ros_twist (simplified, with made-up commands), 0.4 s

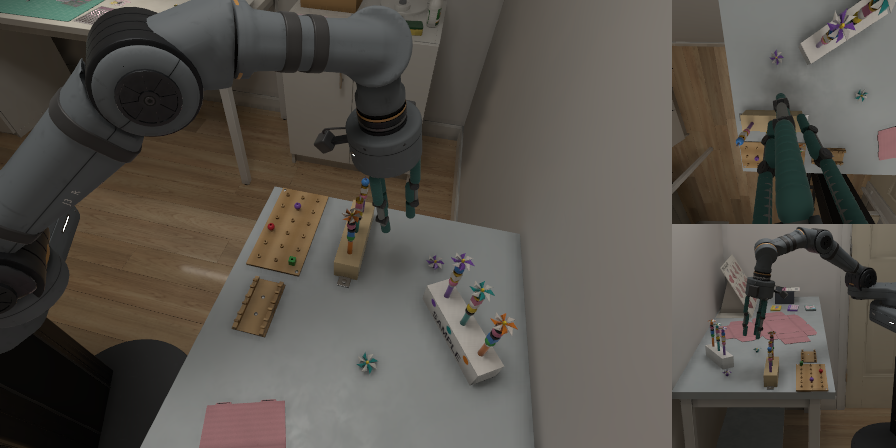R 712 27 160, 20 2 -98, 33 -94 5, 43. Base. Camera 536 -385 647, 12 63 -77, 99 -17 1

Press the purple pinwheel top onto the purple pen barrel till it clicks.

twist: {linear: {x: 0.181, y: -0.032, z: -0.168}, angular: {x: -0.03, y: -0.24, z: 0.04}}
gripper: {position: 0.053}
cmd_vel: {linear: {x: 0.000, y: 0.000}, angular: {z: 0.000}}
